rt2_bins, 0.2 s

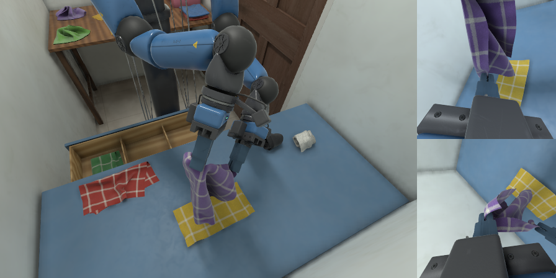R 658 -92 1079, 37 -47 -80, -59 55 -60, 2. L 647 13 971, 56 -65 -51, -79 -23 -58, 2. Base. Camera 860 -170 1444, -55 27 -79, 41 91 2

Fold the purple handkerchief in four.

0 127 126 128 135 126 136 241 128 129 130 144 114 118 255 128 128 128
